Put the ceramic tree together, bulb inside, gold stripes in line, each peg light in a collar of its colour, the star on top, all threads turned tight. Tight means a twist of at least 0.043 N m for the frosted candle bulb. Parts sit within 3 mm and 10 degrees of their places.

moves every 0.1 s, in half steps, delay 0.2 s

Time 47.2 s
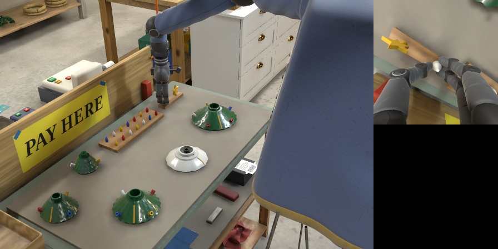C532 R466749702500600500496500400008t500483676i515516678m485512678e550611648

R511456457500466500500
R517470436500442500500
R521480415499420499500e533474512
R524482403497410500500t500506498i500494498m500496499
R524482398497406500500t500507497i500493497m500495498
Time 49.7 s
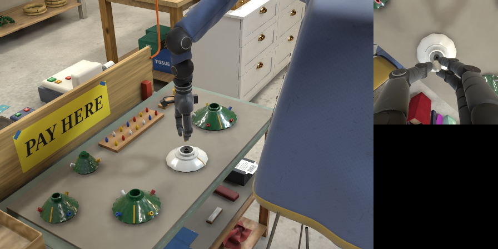C532 R493730598500600500478500598008t500483676i515515678m485511677e565588654

Rm500497499
hold
R500496497
hold
hold
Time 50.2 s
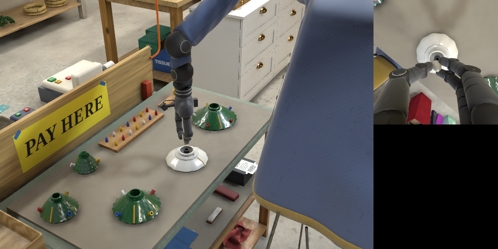C532 R493732598500600500479500598008t500483676i515516678m485512677e565589654

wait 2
R501510499503500503500
R504522499506500503500e497514500
R506526500506500503500e491516497
R503524500506500503500e497512500
R504520499
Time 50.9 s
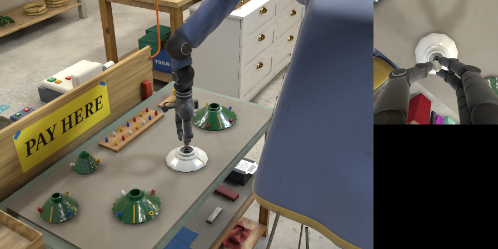C532 R493735598499600502479498598008t500483676i515516678m485512677e564591654

R503516497501500501500
R501510496
hold
hold
R499498499500542503500t500507498i500494498m500496499
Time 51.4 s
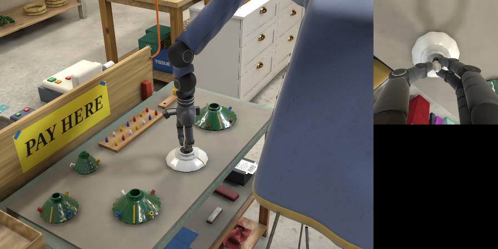C532 R494740598498600504479496598008t500483676i515515678m485511677e563593654

R499498499500582503500
R497498500499600504500
R497500500499600504500t500508497e513520504
R497498500499600504500
R497498500499602504500
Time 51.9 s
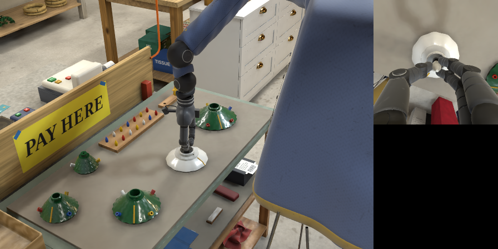C532 R493740598497600504535497594008t500482676i515515677m485511677e565598654

R499500501499602504500e514522503
R499498501500600503500
R500500503500600503500
R500500503499602504500e517524503
R500498503499602504500
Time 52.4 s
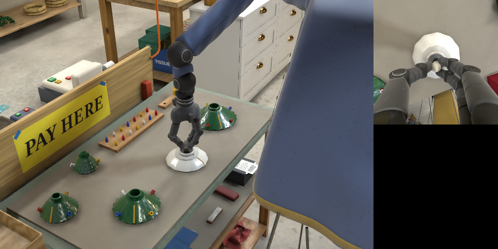C532 R493740598498600504596501528007t500482676i515515677m485511677e568603655

R501500504499600504500e514516503
R503498503499600504500
R503498503500600503500
R503500503500600503500
R504498501500598503500e516516504
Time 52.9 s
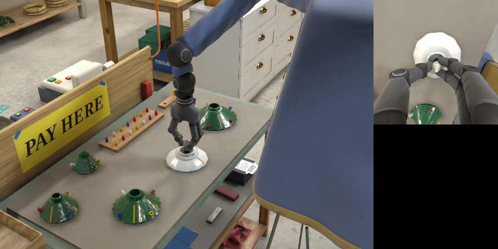C532 R493740599497600504580504439008t500482676i515514677m485511678e571608656

R506498500499596504500
R506500500500596503500
R506500500500596503500e510514501
R504500499500596503500
R506500497499596504500
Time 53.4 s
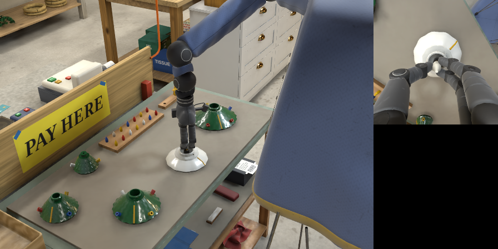C532 R493740599498600504502504400007t500483676i515515677m485512678e574612656

R506500497499596504500e513514501
R506500497497596503500
R504500496499596501500i500495499m500494498
R504500496500596503500
R501500496500596503500e510516501
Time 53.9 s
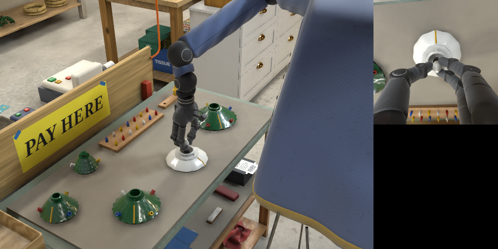C532 R494740599497600504423500436007t500483676i515515677m485512678e576616656

R501500496499596504500
R501500496499596504500e508512500
R501500496499596504500
R499500496499596504500
R499500496499578501500t500504499i500497499m500497499
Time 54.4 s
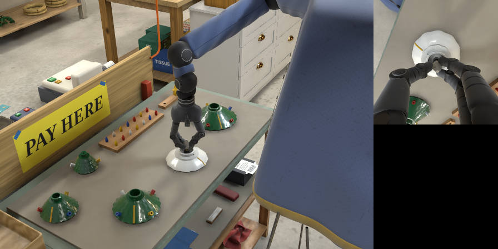C532 R494740599497600504402497519007t500483676i515515678m485511678e578619656

R500498497500542500500t500501500i500499500m500499500
Rt500499500i500502500m500502500
Rt500498500i500503500m500503500
Rt500497500i500505500m500505500
Rt500495500i500506500m500510500
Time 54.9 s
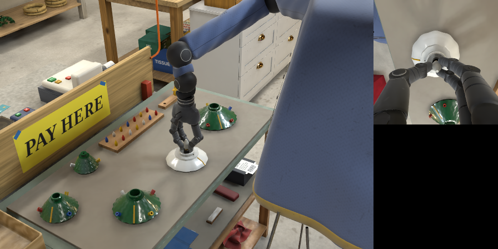C532 R494740599498600504420496560010t500481677i515516678m485512678e578622655

Rt500494500
Rt500498500
Rm500502500
hold
R500498497500482500500e503490503
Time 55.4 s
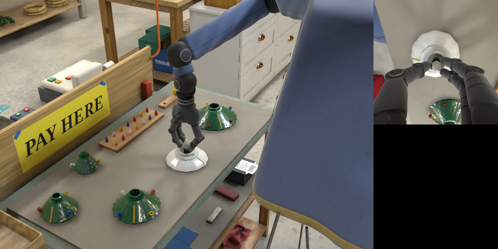C532 R494740599498600504420496560023t500476677i515522678m485522678e578622656

R501498499501446499500
R501496499501418499500
R501498499501406496500
R501498499501404496500e496484501
R500498500501406496500
